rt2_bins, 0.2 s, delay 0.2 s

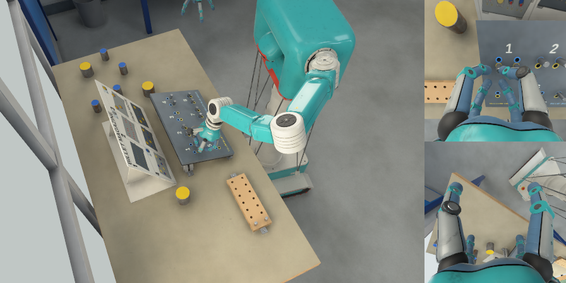R 322 -399 215, 0 0 -100, 0 100 0, 126, tips 0 -73 123, 72 0 123, 0 72 123, -72 0 123. L 472 281 129, 34 6 -94, 78 -58 25, 22, tips 0 18 123, 18 0 123, 0 -18 123, -18 0 123. Base. Camera 625 998 1303, -14 -52 -84, -97 26 0

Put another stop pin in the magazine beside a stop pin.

0 128 128 128 128 128 128 0 128 128 128 128 128 128 128 128 128 128 128 128 112 159 121 126 137 128 210 128 128 128 128 128 128 128 128 128 128 128 128 128 128 128
